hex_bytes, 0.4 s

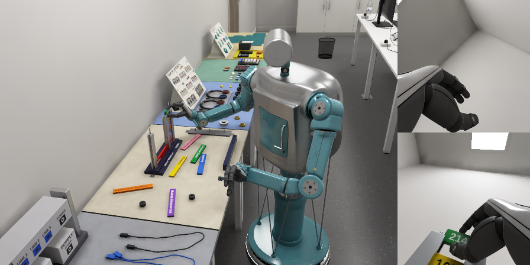R -210 783 1736, -91 -1 -41, 2 -100 -1, 12, tips 16 28 124, 15 66 125, 7 45 62. L 59 785 1038, -26 17 -95, 6 98 17, 32, tips 14 -23 125, 21 -70 125, 4 -70 125. Base. Camera 1005, -3 47 88, 100 6 0

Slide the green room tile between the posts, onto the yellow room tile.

7FD7F1805800800800FFF800800800800800800800800800800800800800800800AA9800800800800800800800800800800800800
